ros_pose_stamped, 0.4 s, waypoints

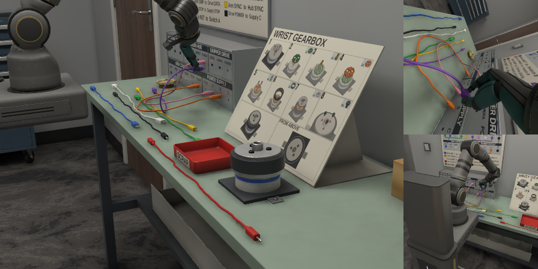R 519 0 939, 40 2 -92, 8 100 6, 4, tips 12 28 104, 13 51 105, 6 38 53. Base. Camera -57 -1496 1224, 35 89 -30, 93 -38 -4
pose: {position: {x: 0.5192, y: 0.0001, z: 0.9389}, orientation: {x: 0.045, y: 0.978, z: 0.022, w: 0.203}}
gripper: {position: 0.0037}
thumb: {thumb_x: 0.0120, thumb_y: 0.0283, thumb_z: 0.1043}
index: {index_x: 0.0132, index_y: 0.0514, index_z: 0.1054}
middle: {middle_x: 0.0056, middle_y: 0.0379, middle_z: 0.0530}
base: {forward: 0.0000, left: 0.0000, turn_left: 0.000}

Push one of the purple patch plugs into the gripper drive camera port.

pose: {position: {x: 0.5564, y: 0.0131, z: 0.9348}, orientation: {x: 0.006, y: 0.978, z: 0.035, w: 0.204}}
gripper: {position: 0.0000}
thumb: {thumb_x: 0.0157, thumb_y: 0.0549, thumb_z: 0.0925}
index: {index_x: 0.0180, index_y: 0.0253, index_z: 0.0931}
middle: {middle_x: 0.0056, middle_y: 0.0379, middle_z: 0.0529}
